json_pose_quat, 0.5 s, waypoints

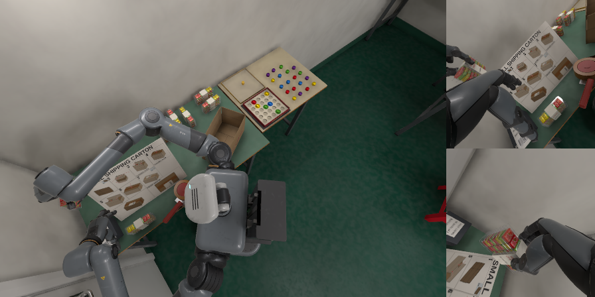R 657 -4 1194, 15 -31 -94, 88 47 -2, 32, tips 17 22 124, 26 70 125, 6 70 125, -13 42 57. L 477 104 1094, 0 0 -100, -46 89 0, 96, tips 16 12 122, 29 -106 124, 6 -107 125, -13 -40 67. Base. Camera 17 97 1968, 6 -39 -92, -99 -10 -2
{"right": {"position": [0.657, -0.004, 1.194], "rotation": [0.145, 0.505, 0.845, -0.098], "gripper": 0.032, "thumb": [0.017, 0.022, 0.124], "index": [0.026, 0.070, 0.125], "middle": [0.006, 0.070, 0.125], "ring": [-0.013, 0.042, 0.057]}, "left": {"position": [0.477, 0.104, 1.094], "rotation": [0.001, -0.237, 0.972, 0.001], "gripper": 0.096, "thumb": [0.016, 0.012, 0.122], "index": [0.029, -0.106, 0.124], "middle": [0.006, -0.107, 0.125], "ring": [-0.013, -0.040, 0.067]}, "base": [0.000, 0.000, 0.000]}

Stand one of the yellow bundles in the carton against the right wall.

{"right": {"position": [0.656, -0.007, 1.195], "gripper": 0.017, "thumb": [0.017, 0.040, 0.120], "index": [0.025, 0.061, 0.123], "middle": [0.006, 0.062, 0.121], "ring": [-0.013, 0.043, 0.056]}, "left": {"position": [0.478, 0.103, 1.094], "thumb": [0.017, 0.012, 0.122]}, "base": [-0.046, 0.003, -0.157]}
